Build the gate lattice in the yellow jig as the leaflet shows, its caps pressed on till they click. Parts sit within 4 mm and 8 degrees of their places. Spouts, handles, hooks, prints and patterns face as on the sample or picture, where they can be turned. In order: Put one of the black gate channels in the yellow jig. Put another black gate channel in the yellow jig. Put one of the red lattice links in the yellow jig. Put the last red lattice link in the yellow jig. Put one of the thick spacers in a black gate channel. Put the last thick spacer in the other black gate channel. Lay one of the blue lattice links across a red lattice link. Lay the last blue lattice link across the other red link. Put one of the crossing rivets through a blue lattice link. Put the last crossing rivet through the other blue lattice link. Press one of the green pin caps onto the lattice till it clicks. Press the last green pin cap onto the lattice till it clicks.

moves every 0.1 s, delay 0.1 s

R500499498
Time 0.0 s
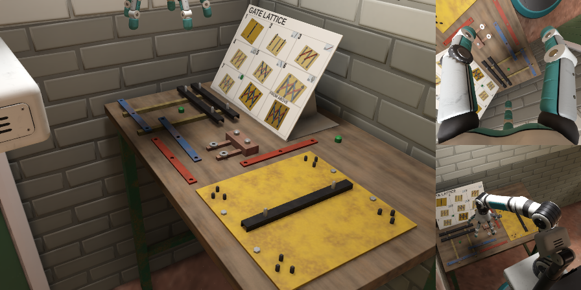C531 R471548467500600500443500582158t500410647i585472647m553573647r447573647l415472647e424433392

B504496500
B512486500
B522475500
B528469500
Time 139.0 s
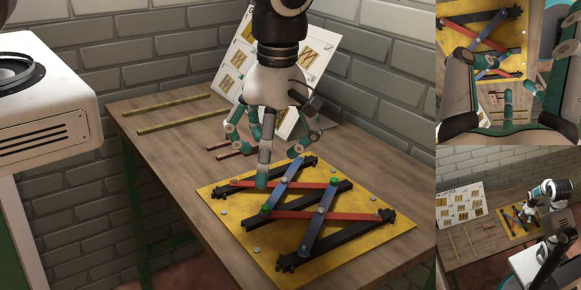C531 R520586392500600500414500551059t500462639i613463629m522531639r478530640l388464630e466438376

done
